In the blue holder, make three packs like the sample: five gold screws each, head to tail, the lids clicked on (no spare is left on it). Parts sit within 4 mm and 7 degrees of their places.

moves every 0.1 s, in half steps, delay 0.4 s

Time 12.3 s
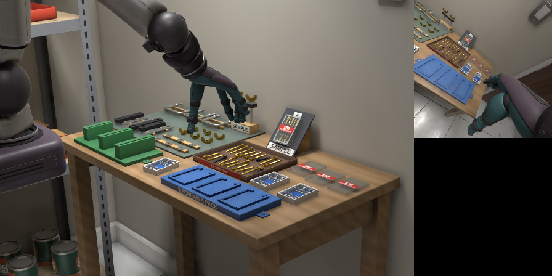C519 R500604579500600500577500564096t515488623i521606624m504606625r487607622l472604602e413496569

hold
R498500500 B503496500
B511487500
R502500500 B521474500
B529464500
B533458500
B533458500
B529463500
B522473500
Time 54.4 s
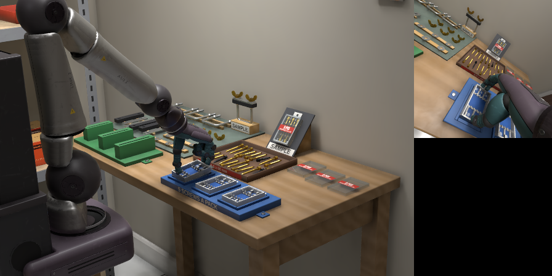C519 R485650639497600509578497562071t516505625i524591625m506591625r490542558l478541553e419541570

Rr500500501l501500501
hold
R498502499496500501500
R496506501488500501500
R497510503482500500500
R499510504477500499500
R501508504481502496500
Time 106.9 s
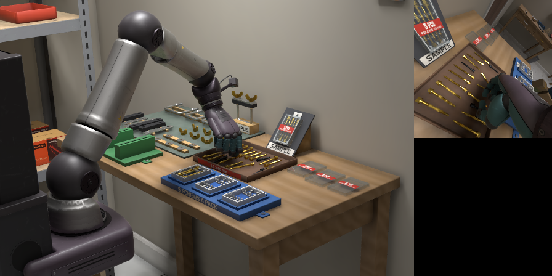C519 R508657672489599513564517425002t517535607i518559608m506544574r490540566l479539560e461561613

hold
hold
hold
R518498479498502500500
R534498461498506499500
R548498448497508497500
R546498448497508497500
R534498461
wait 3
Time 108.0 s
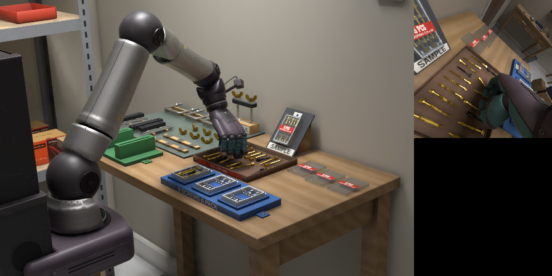C519 R513657667490599512562515423002t517535607i518559608m506544574r490540566l479539560e462560611

hold
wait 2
R503500493500518500500
R508502490500536498500
R511502487500550498500
R513504487500554498500e523526519
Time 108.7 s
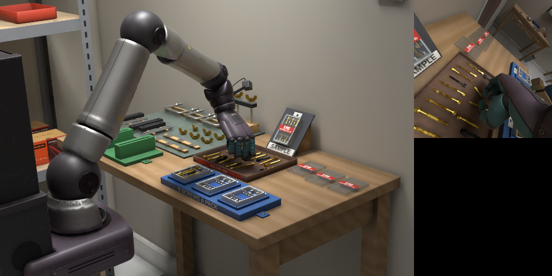C519 R516657663491599511561514422002t517535607i518559608m506544574r490540566l479539560e463560610

R510508490500542500500
R506514492500528500500
R503518495
R501520496
R501518498
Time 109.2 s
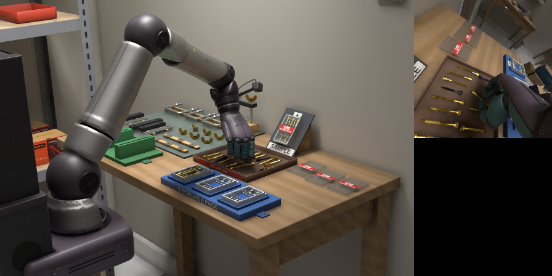C519 R518658662496599513535514407002t517535607i518559608m506544574r490540566l479539560e465563613

R500516498
hold
hold
hold
hold
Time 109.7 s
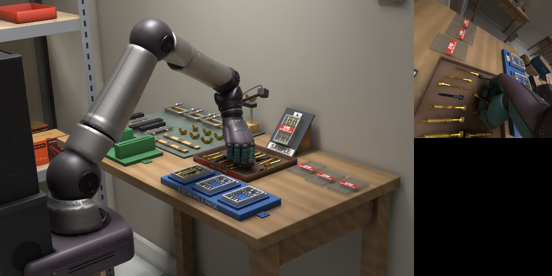C519 R519662661496599513530513406002t517535607i518559608m506544574r490540566l479539560e467565615

Rt500505500i500496501
hold
Ri500495501
Rt500503500i501495500
R500496498t500498499i500499499
R500490498t501501498i501497498m500500499l500500499
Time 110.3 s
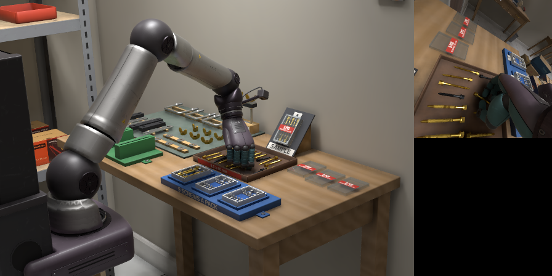C519 R519662661496599513530513406000t517537607i518557608m506544574r490540566l479539560e467566615

R500482498t501503497i501496497m500500497r500500497l500500497
R500476498i501497498
R495464495500498500500i500497498m500500497r500500497l501500497
R486450491499494496500m500500497r500500497l501501498
R462442478498486492500m500500497r500500497l501501498
